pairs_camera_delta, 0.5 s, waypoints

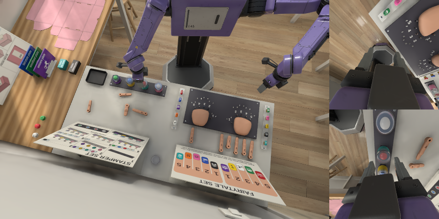R -127 -160 977, 3 29 96, 1 96 -29, 58. L 508 -113 898, 5 30 95, -88 47 -11, 60. Base. Camera 984, -3 -29 -96

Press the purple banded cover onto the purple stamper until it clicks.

R: position x=-39 y=-7 z=-32 rotation rx=+1.3 ry=+9.2 rz=+31.0 | L: position x=+18 y=+115 z=+20 rotation rx=-3.7 ry=-2.4 rz=-13.7 | base forward=+0 left=+0 turn_left=+0.0
